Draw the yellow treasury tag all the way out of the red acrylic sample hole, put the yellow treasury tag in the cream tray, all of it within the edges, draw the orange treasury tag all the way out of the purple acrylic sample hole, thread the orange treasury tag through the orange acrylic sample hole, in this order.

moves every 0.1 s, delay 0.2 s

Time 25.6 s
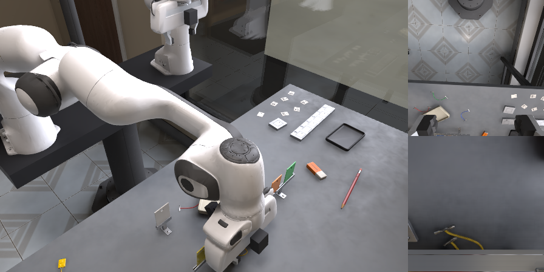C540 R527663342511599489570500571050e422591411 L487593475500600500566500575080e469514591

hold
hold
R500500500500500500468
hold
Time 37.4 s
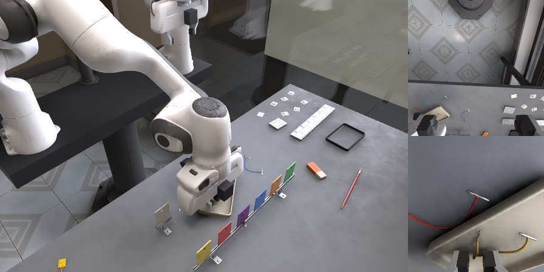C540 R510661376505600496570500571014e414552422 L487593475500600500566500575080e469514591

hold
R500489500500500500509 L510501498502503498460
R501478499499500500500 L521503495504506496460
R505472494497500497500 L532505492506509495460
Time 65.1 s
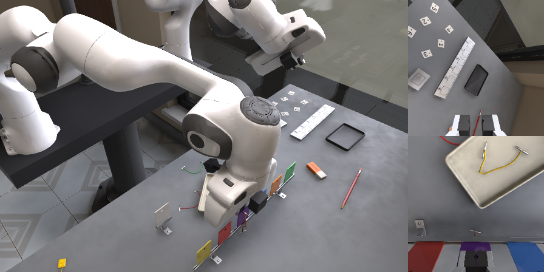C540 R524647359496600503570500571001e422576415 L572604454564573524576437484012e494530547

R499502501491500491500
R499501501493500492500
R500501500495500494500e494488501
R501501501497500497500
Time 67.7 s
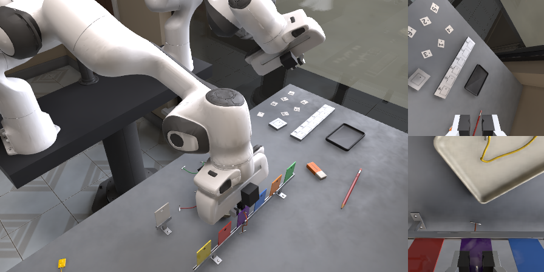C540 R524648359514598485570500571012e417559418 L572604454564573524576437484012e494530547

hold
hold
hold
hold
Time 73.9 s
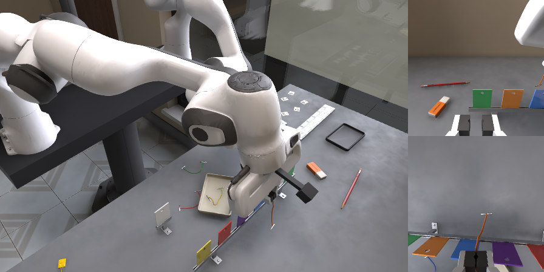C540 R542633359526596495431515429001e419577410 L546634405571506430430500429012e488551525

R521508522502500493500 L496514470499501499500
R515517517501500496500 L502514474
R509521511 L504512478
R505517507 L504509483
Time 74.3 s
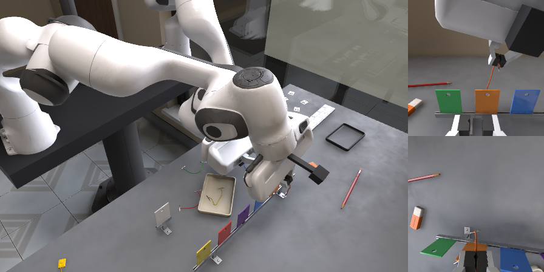C540 R553636370537593498433526430001e422580414 L542641390572504430430500428012e488566516

R502509504 L502505491
L501502497
hold
hold
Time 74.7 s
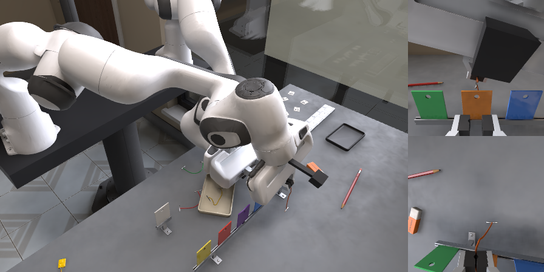C540 R555642373538592498434526430001e424585415 L543645384571504430430500429012e490577513

hold
hold
hold
hold
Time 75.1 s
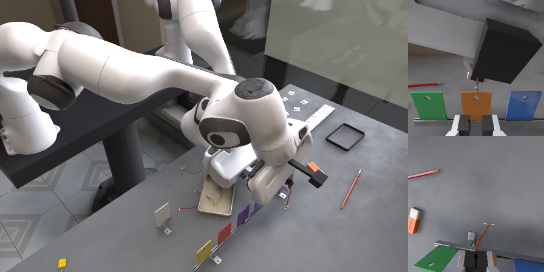C540 R555642373538592498434526430001e424584415 L544644384571503430430500429012e490577513

hold
hold
hold
hold
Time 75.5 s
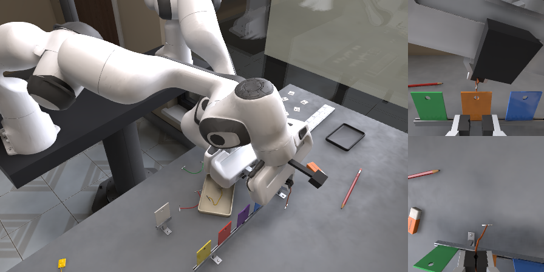C540 R555642373538592498433526430001e424584415 L544644384571503430430500429012e490577513

hold
hold
hold
hold
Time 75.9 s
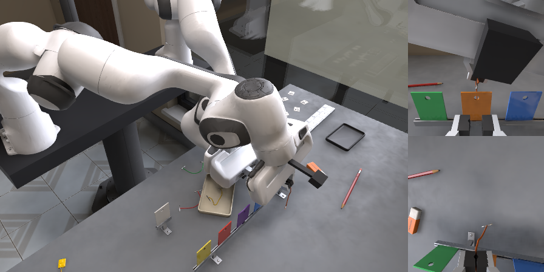C540 R555642373538592498433526430001e424584415 L544644384571503430430500429012e490577513

hold
hold
hold
hold
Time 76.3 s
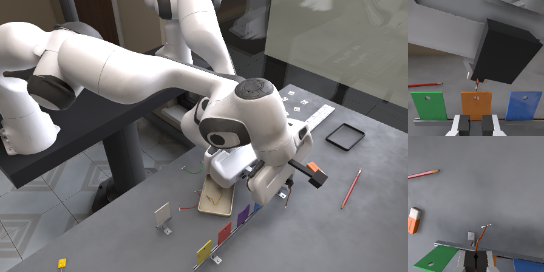C540 R555642373538592498433526430001e424584415 L544644384571503430430500429012e490577513

hold
hold
hold
hold
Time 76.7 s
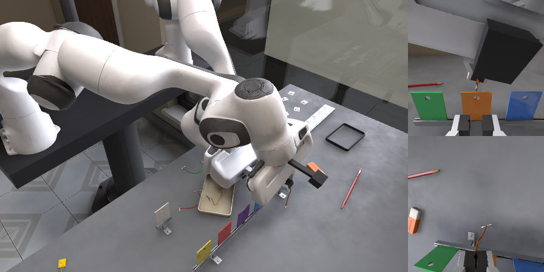C540 R555642373538592498433526430001e424584415 L544644384571503430430500429012e490577513

hold
hold
hold
hold
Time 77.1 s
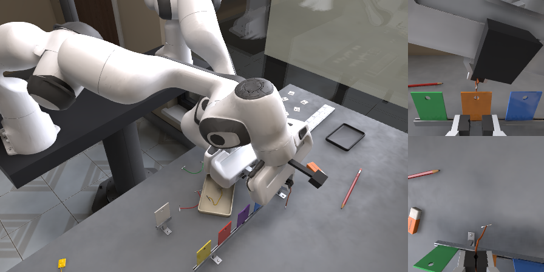C540 R555642373538592498433526430001e424584415 L544644384571503430430500429012e490577513

hold
hold
hold
R500503500 L502500499
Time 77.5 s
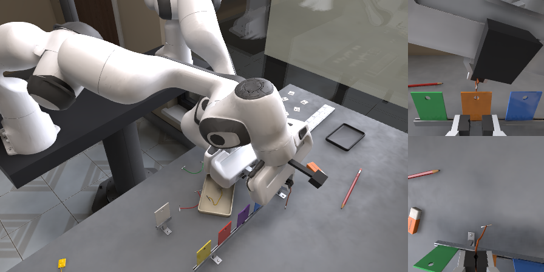C540 R555642373538592498433526430001e424584415 L544644384571503430430500429012e490577513

R500506501501500501500 L504500497
R499507502501499502500 L504500496
R498504503501499503500 L503500496
R497501503501500503500 L503500497
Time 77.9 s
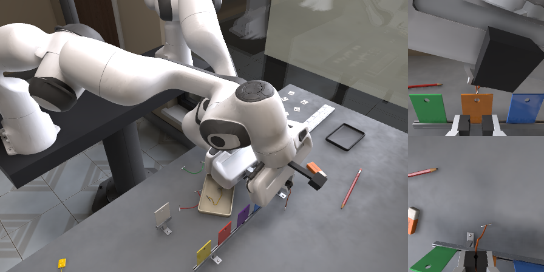C540 R555644373537593499433526430001e424586415 L545644383571503430430500429012e491578513

R497502504501500503500 L504500497
R497502503501500503500 L504501497
R497501503501500503500 L503500496
R496502504501500503500 L503500497
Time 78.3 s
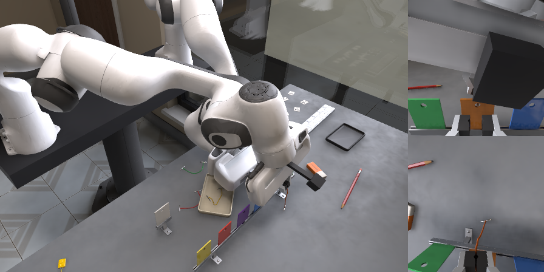C540 R553645374533594501433524430001e425587416 L546644382571504430430500429012e492580513

R497501503501500503500 L502500497
R498500502 L502501498
L502501498
L502499498
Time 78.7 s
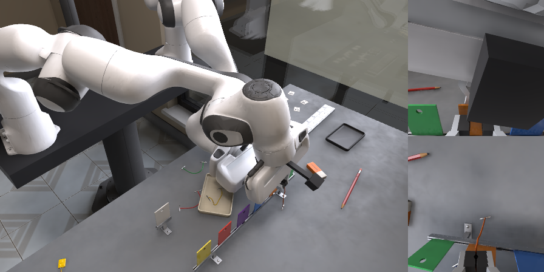C540 R552645376529596502432522431001e425587417 L547645380571504430430500429012e492583513

hold
hold
hold
L500500499500500500488
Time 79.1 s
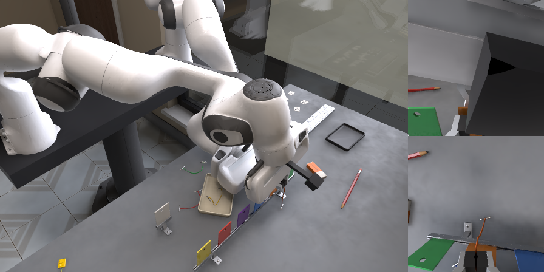C540 R552645376529596502432522431001e425587417 L548645380571504430430500429012e493584513

hold
hold
hold
hold
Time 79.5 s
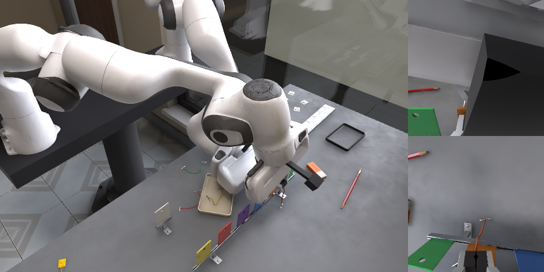C540 R552645376529596502432522431001e425587417 L548645380571504430430500429004e493585513

hold
R500500499500500500511
hold
hold
L500500501
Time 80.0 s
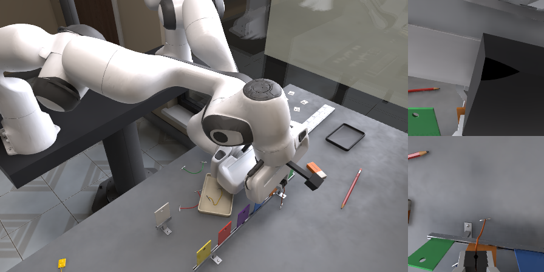C540 R552645376529596502432522431001e425587417 L548645380571503430429500429001e493585513

hold
hold
R500500501
hold
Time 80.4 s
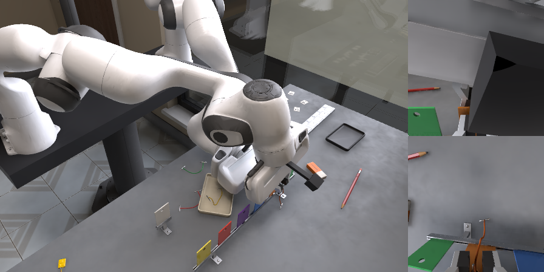C540 R552645376529596502432522431012e425587417 L548645380571504430430500429001e493584513

hold
hold
hold
hold
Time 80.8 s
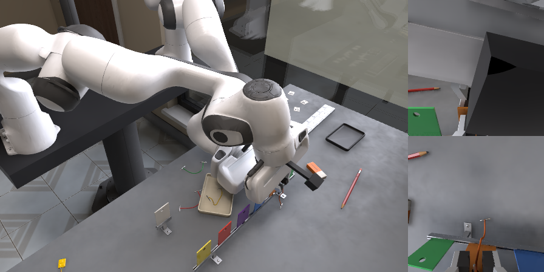C540 R552645376529596502432522431012e425587417 L548645380571504430430500429001e493584513

hold
R500490500 L497501503
R500480499 L493501506
R496474495 L491501508
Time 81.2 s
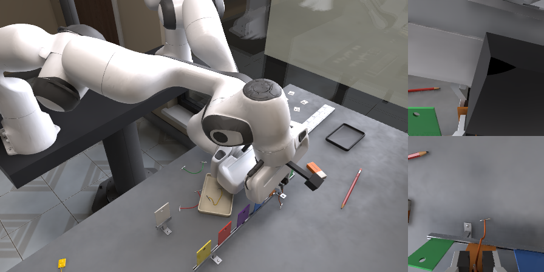C540 R552645376529596502432522431012e425587417 L548645380571504430430500429001e493584513

R490477490 L493502507
R481476481 L495504506503500503500
R475473477 L496504504505500505500
R470471473 L496505505508499508500
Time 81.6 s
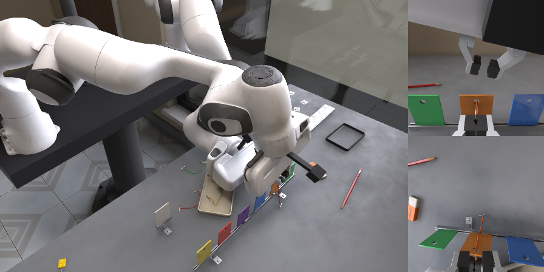C540 R550636373529596502431522431012e423580415 L545646383571504429429500429001e491580513

R470472474e474471483 L494509505511500511500
R472474475 L496509504512500513500
R476477478 L498511503513500513500
R483484485 L501511500512500513500
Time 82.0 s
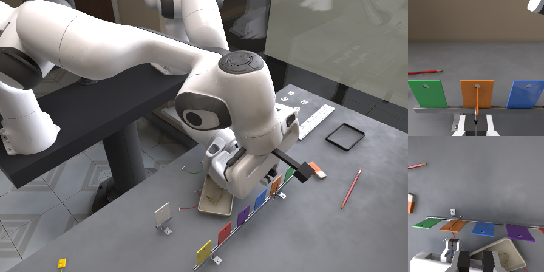C540 R538624363529596502432522430012e413565408 L543648385570520431430500429001e493576514

R488489489 L503510496511500512500
R495496495 L505508495509501509500
L504505497505501506500
R500500500 L502503498502500503500
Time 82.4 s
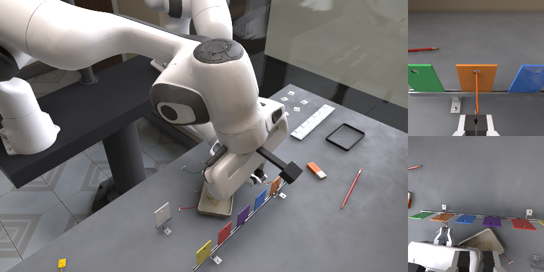C540 R530616355529596502432522430012e406559405 L543653385564545438430500428001e498578515

hold
hold
hold
hold
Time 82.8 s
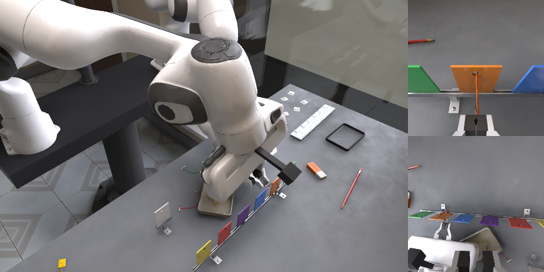C540 R529616355529596502432522431012e406559404 L544654384561552440430500429001e501581516

hold
hold
hold
hold
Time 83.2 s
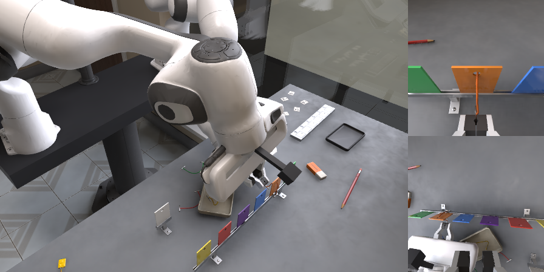C540 R529616355529596502432522431012e406559405 L544654384561551440430500429001e501581516

hold
hold
hold
L500500500500500500523
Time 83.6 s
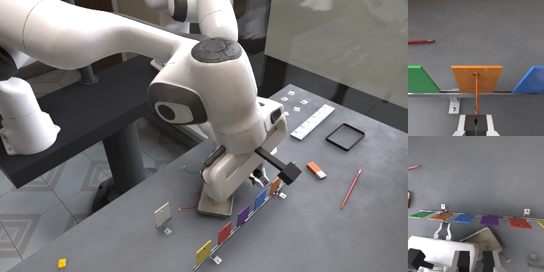C540 R529616355529596502432522431012e406559405 L544654384561551440430500429001e501581516

hold
hold
hold
hold
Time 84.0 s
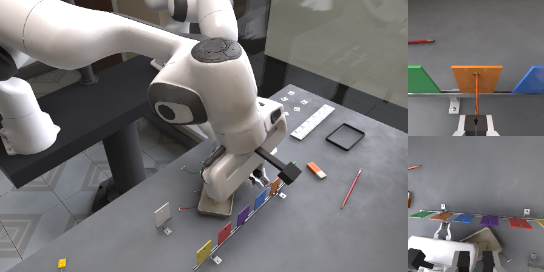C540 R529616355529596502432522431012e406559405 L544654384561551440430500429001e501581516

hold
hold
hold
hold
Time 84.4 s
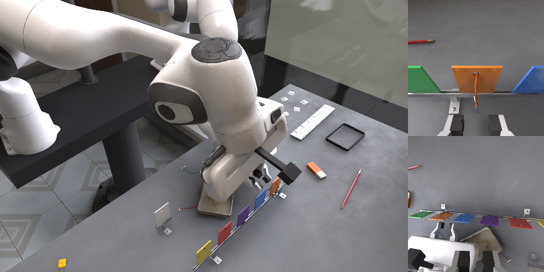C540 R529616355529596502432522431012e406559405 L544654384561551440430500429024e501581516

hold
L499498501
L494492506
L488485512
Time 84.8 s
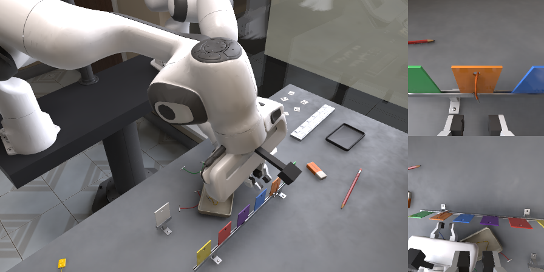C540 R529616355529596502432522431012e406559405 L544654384561551440430500429024e501581516

L487478517
L492476522
L500469527
L504465529
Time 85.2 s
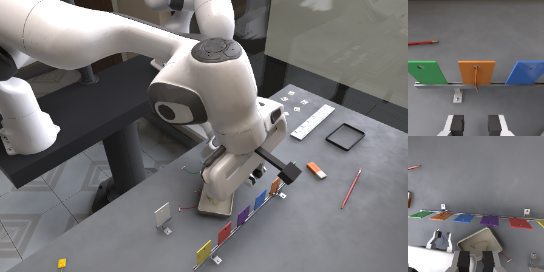C540 R529616355529596502432522431012e406559405 L539649389561551439429500429024e499570518

L506464529
L506469527
L505477520
L503485513
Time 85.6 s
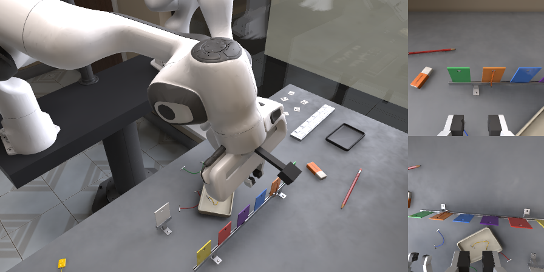C540 R529616355529596502432522431012e406559404 L540634401561551439429500429024e497552526

L502493507
L501497502
hold
hold
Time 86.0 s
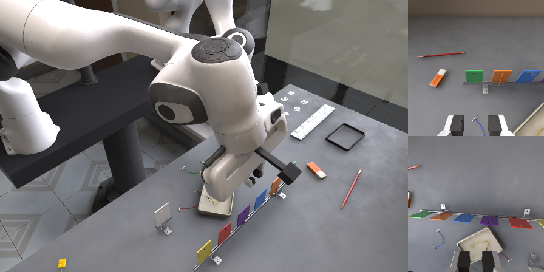C540 R529616355529596502432522431012e406559405 L542627407561551440430500429024e496544532

hold
hold
R500500500
hold
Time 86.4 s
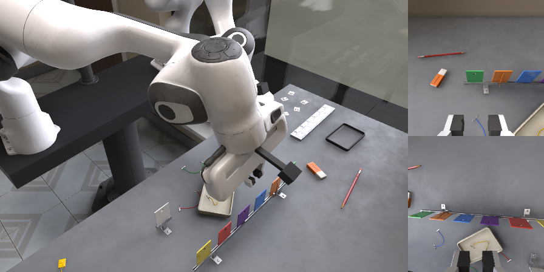C540 R529616355529596502432522431012e406559405 L542627407561551440430500429024e496544532

hold
hold
hold
hold
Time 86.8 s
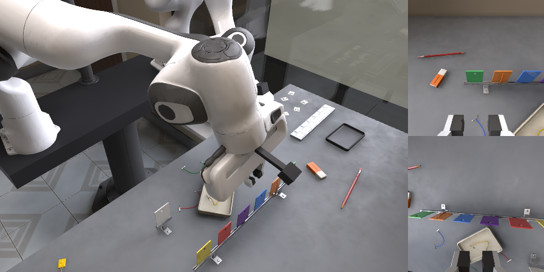C540 R529616355529596502432522431012e406559405 L542627407561551440430500429024e496544532

hold
hold
hold
hold
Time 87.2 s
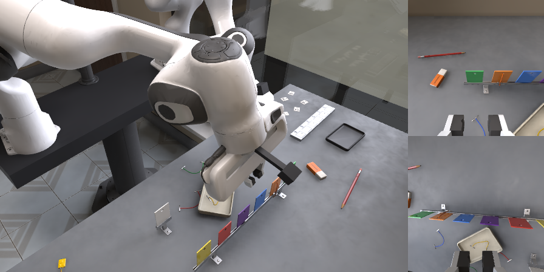C540 R529616355529596502432522431012e406559405 L542627407561551440430500429024e496544532

done
